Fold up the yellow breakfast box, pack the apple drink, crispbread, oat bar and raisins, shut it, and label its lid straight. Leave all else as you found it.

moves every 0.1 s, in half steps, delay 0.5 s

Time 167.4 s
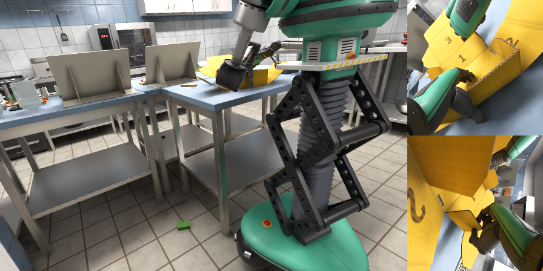C524 R565549594480552583404508472000t518537607i520551608m507545563r490541557l478541552e668521517 L554566546500600499525499403096t516508623i521394624m505400625r488393621l472395602e523535448

R518538465504502501500 L494520501m498498502
R514540472504502501500 Lm498497502
R510536484515500505500 Lm498496501
R505530495526500510500 Lm498495501
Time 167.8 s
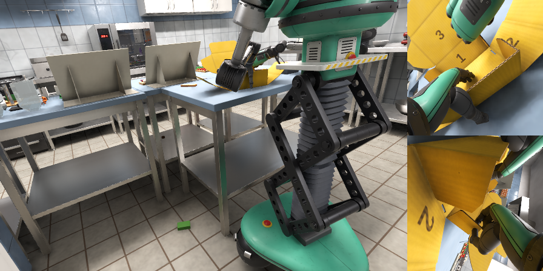C524 R569549586478547585404507472000t516537607i519551608m507545563r490543556l478542551e674523511 L554566546500600499525499403096t515508623i521394624m505400625r488393621l472395602e523535448

R502526502521500507500 Lt501500500m498494501
Lm498493500
Lm498492500
Lt500501500m498491500
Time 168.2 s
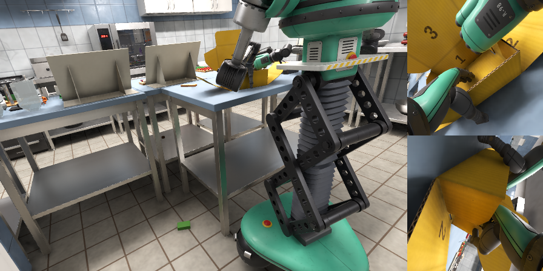C524 R571552579477541588404505472000t516537606i519551608m507545563r490543556l478542551e678527503 L554566546500600499525499403096t515508623i521394624m504399626r488393621l472395602e523535449

Lm498490500
Lm497489500
Lt500499500m497488499
Lm498489499
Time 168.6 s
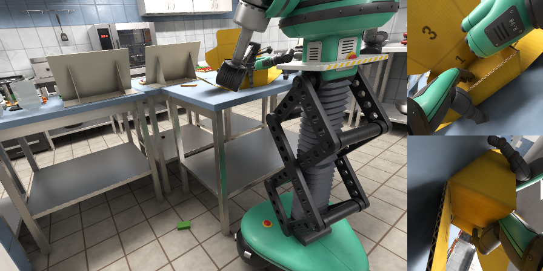C524 R571552579475532591404504473000t516537607i519551608m507545562r490543556l478542551e678529500 L554566546500600499525499403096t516508623i521394624m504399626r488393621l472395602e523535449

Lm498491499
Lm499493500
Lm499496500
Lt499500500m500499500
Lm500501501
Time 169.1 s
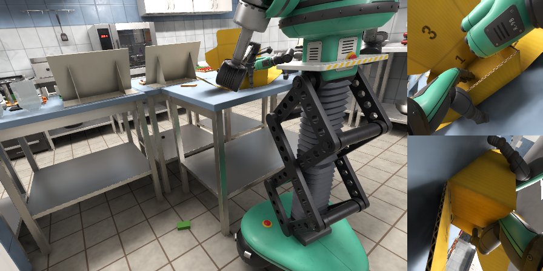C524 R571552579475533591404504473000t516537607i519551608m507545562r490543556l478542551e678529500 L554566546500600499525499403096t516508623i521394624m503392625r488393621l472395602e523535449

Lm501503501
Lm501504502
Lm501505502
Lm501506502
Lm501508502
Lm501509502
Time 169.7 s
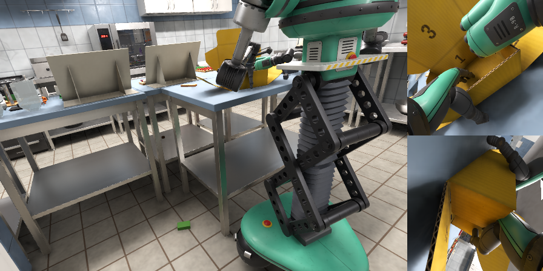C524 R571552579475532591404504473000t516537606i519551608m507545562r490543556l478542551e678529500 L553566546500600498526499403096t516509623i521394624m503387624r488393621l472395602e524535449

Lm501510502
Lm501511503
Lm501512503
Lm502513503
Lm502514503
hold
Lm501515503
Lm501516503
Lm501517503
Lm501517502
Lm501516502
R504528501
R508536492
R510542484 Lm501513503
hold
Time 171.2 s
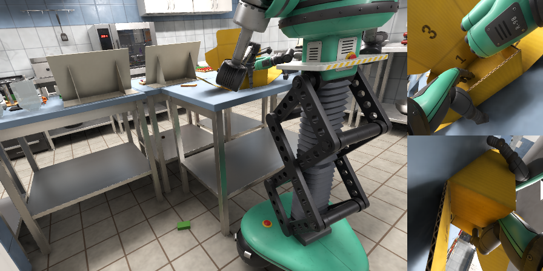C524 R571552579475532591404504473000t516537606i519551608m507545562r490543556l478542551e678529500 L553566547500600499526499403096t516509623i521394624m504393625r488393621l472395602e524535449

Lm501511503
hold
R505536497 Lm501511502
Lm501510502
hold
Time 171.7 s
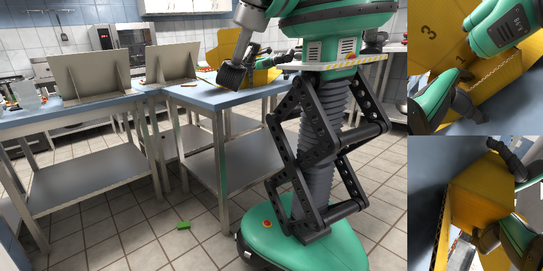C524 R572552577476534591404504473000t516537606i519551609m507545562r490543556l478542551e679529499 L553566547499600499526499403096t516509623i521394624m504396625r488393621l472395602e524535449

hold
Lm501509502
hold
hold
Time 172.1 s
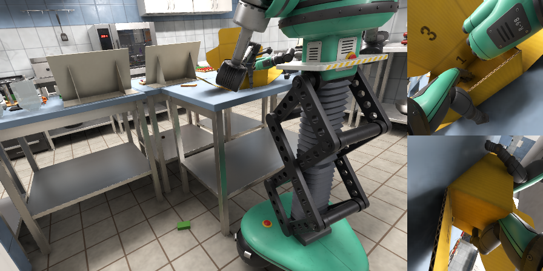C524 R572553577476536590404505473000t516537606i519551609m507545562r490543556l478542551e679529499 L553566546499600500526500403096t516509623i521394624m504395626r488393621l472395602e524535448

Lm501508502
hold
L496514499489502495500t499493503i500506501m501507501r500503500l500501501
L492482492491512496500t499493502i500512501m500508500r500509500l500505503
L487440485495522497500t499495502i500515501m500512500r500513500l500508504
L481400486498518498500t499500500i500506500m500510499r500513500l500508504e461480512
L479386483500510498500i500505500m500504499r500506500l501508504
L475390482502508498500t500487501i500506501m500501500r500504500
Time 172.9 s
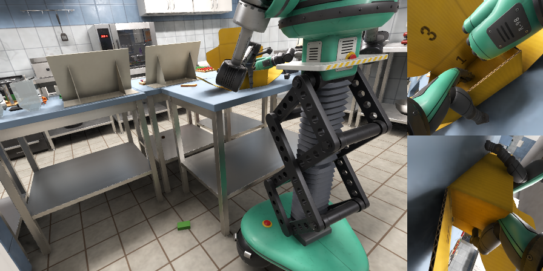C524 R572553577476536590404505473000t516537606i519551609m507545562r490543556l478542551e679529499 L553566546499600500525500403096t516508623i521396624m504395626r488394621l472396602e523535448

L469400485504512499500t500499500i500502500m500502500l500501500
L458432487504522499500t500497499i500501500m500504500l500501500
L449464491506532499500i500499500m500504500
L442490491508538500500t500498499l499499500
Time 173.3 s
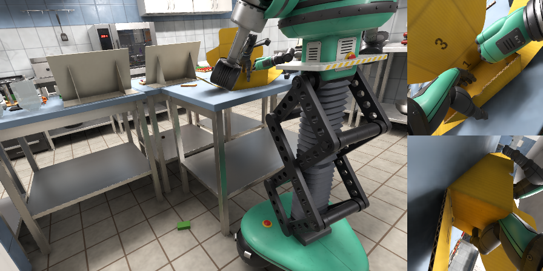C524 R572553577477536590404505473000t517537606i519551609m507545562r490543556l478542551e679529499 L550550543500600499515499401082t515505625i521409625m504407625r488409621l472405607e517532450

L442496493509540498500t500496500
L444500496509542498500t501486501i500507500m500504500
L444500496509542498500t500498500i500500499m500501500
L442502495509540498500t500501500i500498500m500499500
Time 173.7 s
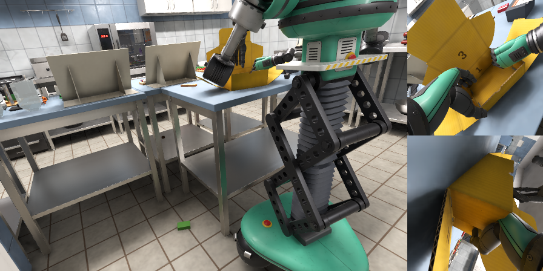C524 R572553577477537590404505473000t517537606i519551609m507545562r490543556l478542551e679529499 L542535540501600503501503400073t515499624i521412626m504411625r488411621l474413610e510528448

L440502493507540497500i500496500
L438504493507540497500
L434502494509540496500
L426504492509540496500
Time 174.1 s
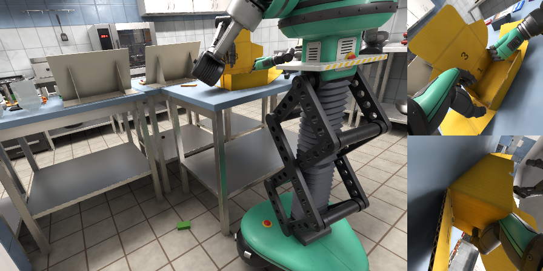C524 R572553576476537590404505473000t517537606i519551609m507545562r490543556l478542551e679529499 L531534539504600509473510404061t516490625i521416626m504414625r488411621l472410609e501525440

L419508488510540494500
L407512486508540493500
L397516484508540492500
L389516484508540492500
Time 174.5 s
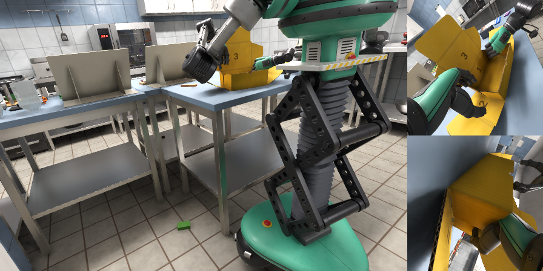C524 R572553576477537590404505473000t517537606i519551609m507545562r490543556l478542551e679529499 L519534537509599513449516415068t515494625i521412626m504412625r488411621l472410609e495521435

L387520481508540490500
L393524485508538492500
L401528486508534492500
L432550493510520490500
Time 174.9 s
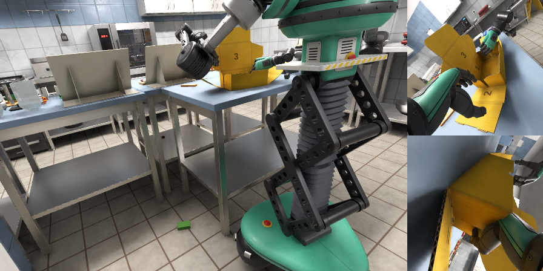C524 R572553576477537590404505473000t517537606i519551609m507545562r490543556l478542551e679529499 L500536534518597515429523433068t515494625i521412626m504412625r488411621l472410609e492517436

L473582502515504487500
L510582510511498488500
L527542516503502495500
L542488524496506501500
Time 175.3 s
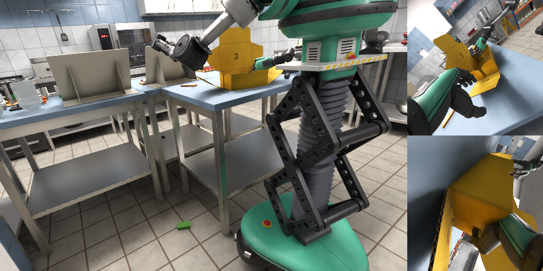C524 R572553576477537590404505473000t517537606i519551609m507545562r490543556l478542551e679529499 L479540529529594516417533455068t515494625i521412626m504411625r488411621l472410609e489509447

L560458527493508505500
L571440532492508507500
L573434532492506508500m500497501
L573446532492504508500
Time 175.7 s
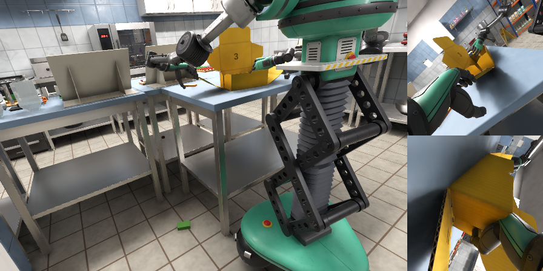C524 R572553576477537590404505473000t517537606i519551609m507545562r490543556l478542551e679529499 L478552530537590522419543460067t515494625i521412626m504414625r488411621l472410609e492509452

L571462530494502509500m499498501
L571476530494500507500m499499500
L571480532496500507500
L571488532496500509500
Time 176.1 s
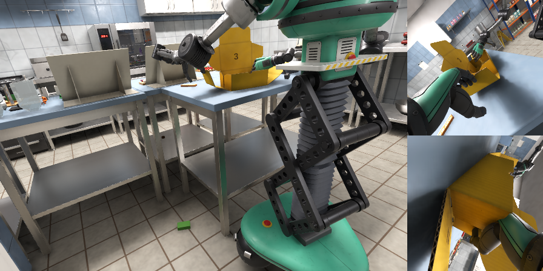C524 R572553576477537590404505473000t517537606i519551609m507545562r490543556l478542551e679529499 L490541535536592517416539462068t515495625i521412626m504412625r488411621l472410609e493511452

L567494531496500509500
L565502529494500509500
L563506528496500509500m500501500
L567516531495500513500
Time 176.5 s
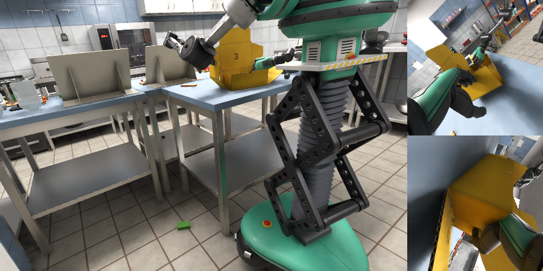C524 R572553576477537590404505473000t517537606i519551609m507545562r490543556l478542551e679529499 L503535540531594514414534462069t515495625i521412626m504411626r488411621l472410609e496513454

L570528534492498517500
L566534533489498520500
L551536528491500521500
L536538520492500519500i500497500
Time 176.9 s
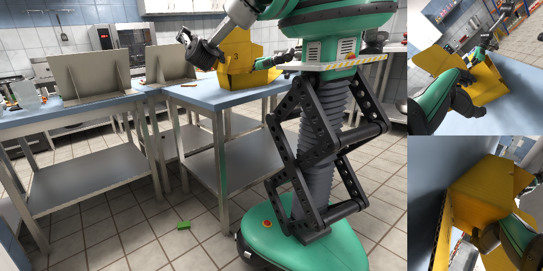C524 R572553576477537590404505473000t517537606i519551609m507545562r490543556l478542551e679529499 L516535546525596511412527462069t515495625i521412626m504411626r488411621l472410609e499514457

L526540514493500515500
L516538510495500513500
L507536506495500513500m501498500
L503528505495500511500
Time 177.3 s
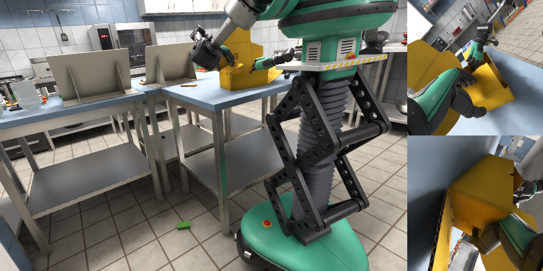C524 R572553576477537590404505473000t517537606i519551609m507545562r490543556l478542551e679529499 L528541551512599505409514460067t515495625i521413626m504412625r488411621l472410609e503515463

L499516504
hold
hold
hold
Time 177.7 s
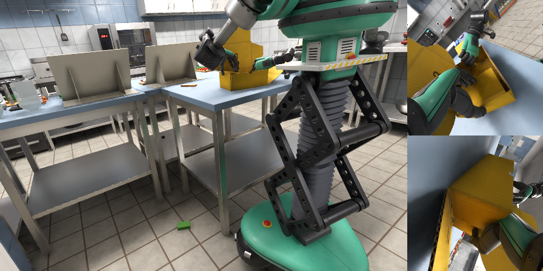C524 R572553576477537590404505473000t517537606i519551609m507545562r490543556l478542551e679529499 L531548552503600501408503460068t515495625i521411626m504412625r488411621l472410609e506515465

hold
Lm499501500
L501502504
L501504506
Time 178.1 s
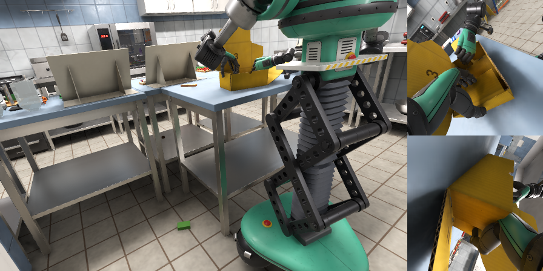C524 R572553576477537590404505473000t517537606i519551609m507545562r490543556l478542551e679529499 L531550552500600500408500460069t515495625i521411626m505411625r488411621l472410609e506515465

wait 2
L499502504t500501500r500501500
L497502505497506503500t500496500i500504500m500505501r500505500l500504500
L496502509496512507500
L496506509496510509500t500500499i500504500m500505500r500505500l500504500
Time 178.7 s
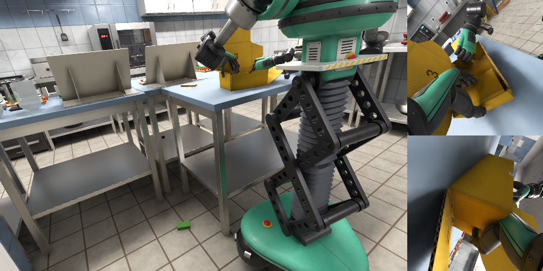C524 R572553576477537590404505473000t517537606i519551609m507545562r490543556l478542551e679529499 L531550553500600500408500460069t515495625i521411626m504411625r488411621l472410609e506515465

L497510505496504509500t500502500i500504500m500505500r500505500l500505500
L495514503i500504500m500505500r500505500l500505500
L494514501499500504500i500505500m500505500r500505500l500505500
L494518501i500505500m500506500r500505500l500505500
L494518501i500505500r499505500l500505500
